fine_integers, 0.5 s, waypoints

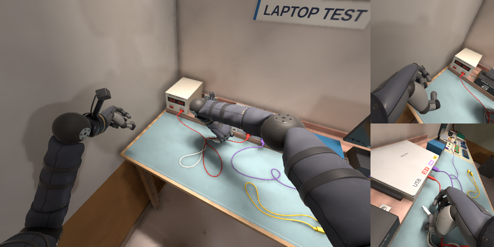R 632 -158 857, 25 -13 -96, -45 -89 0, 12, tips 17 27 106, 17 66 108, 6 43 74, -10 41 65, -22 39 60. L 536 213 1027, 38 -58 -72, -82 -57 1, 16, tips 17 -26 106, 17 -69 108, 6 -44 74, -10 -40 66, -21 -39 60. Base. Camera 132 3 1406, 72 2 -69, 3 -100 0
63219,-15761,85735,29614,-7117,4309,1223,1720,2750,10639,1742,6602,10753,643,4344,7411,-1005,4058,6550,-2154,3897,5957,53641,21307,102654,23229,-12147,9262,1566,1702,-2550,10594,1709,-6877,10753,621,-4355,7417,-982,-4015,6602,-2115,-3871,5998,0,0,0

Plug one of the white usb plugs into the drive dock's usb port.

63577,-16084,82358,29547,-7331,4415,1230,1721,2732,10640,1747,6581,10777,641,4361,7398,-1008,4061,6566,-2097,3913,5970,53638,21309,102658,23231,-12149,9260,1603,1698,-2545,10594,1727,-6931,10749,620,-4362,7343,-988,-4010,6570,-2087,-3875,6002,-2,0,5
